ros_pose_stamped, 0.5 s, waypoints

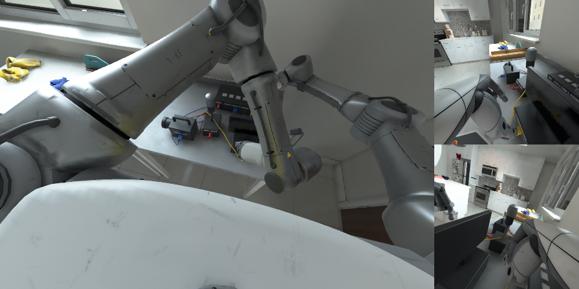R 615 -32 167, -38 19 -90, -12 96 25, 0, tips 22 47 87, 19 51 134, 6 47 80, -11 44 71. L 401 -39 172, 50 4 -86, 7 -100 0, 35, tips 13 -15 134, 16 -86 136, 7 -47 80, -11 -43 71. Base. Head 15 62. Camera 119 14 687, 45 12 -89, 25 -97 0
right_pose: {position: {x: 0.6153, y: -0.0324, z: 0.1667}, orientation: {x: 0.082, y: -0.972, z: -0.115, w: 0.186}}
right_gripper: {position: 0.0000}
right_thumb: {thumb_x: 0.0224, thumb_y: 0.0474, thumb_z: 0.0868}
right_index: {index_x: 0.0186, index_y: 0.0513, index_z: 0.1344}
right_middle: {middle_x: 0.0065, middle_y: 0.0475, middle_z: 0.0800}
right_ring: {ring_x: -0.0107, ring_y: 0.0436, ring_z: 0.0712}
left_pose: {position: {x: 0.4012, y: -0.0391, z: 0.1717}, orientation: {x: -0.964, y: -0.034, z: -0.262, w: 0.010}}
left_gripper: {position: 0.0354}
left_thumb: {thumb_x: 0.0127, thumb_y: -0.0148, thumb_z: 0.1341}
left_index: {index_x: 0.0165, index_y: -0.0860, index_z: 0.1357}
left_middle: {middle_x: 0.0068, middle_y: -0.0468, middle_z: 0.0803}
left_ring: {ring_x: -0.0107, ring_y: -0.0435, ring_z: 0.0713}
base: {forward: 0.0000, left: 0.0000, turn_left: 0.000}
head: {pan: 0.253, tilt: 1.083}

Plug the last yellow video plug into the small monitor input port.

finished: true
